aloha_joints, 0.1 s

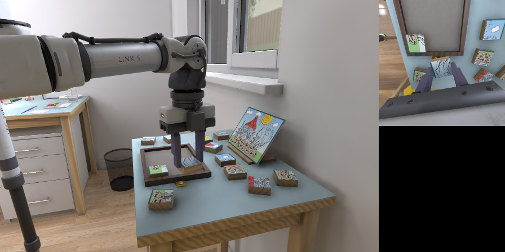R joints 87 90 -86 114 91 -94 -73, 631 -224 806, 0 0 -100, 98 18 0, 44. Torso joints 522. Base. Camera 504 -657 1013, 27 92 -28, 96 -29 -2
[1.515, 1.569, -1.498, 1.993, 1.594, -1.638, -1.276, 0.40, 0.522, 0.000, 0.000, 0.000]

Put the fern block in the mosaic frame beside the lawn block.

[1.505, 1.562, -1.495, 2.039, 1.596, -1.644, -1.683, 0.31, 0.523, 0.000, 0.000, 0.000]
